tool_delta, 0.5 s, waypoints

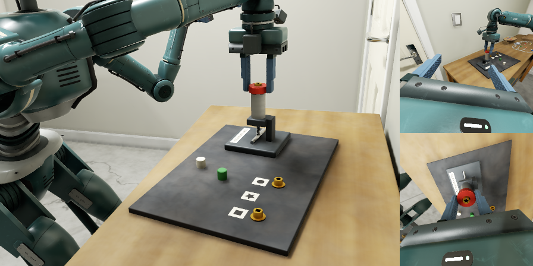R 111 233 796, 1 100 0, 89 -1 -46, 40. L 56 112 1181, 53 8 -84, -83 26 -50, 110. Base. Camera 380, -2 39 92, 100 6 0

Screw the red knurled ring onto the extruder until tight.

R500500500500500623496 L500500500 B500500500
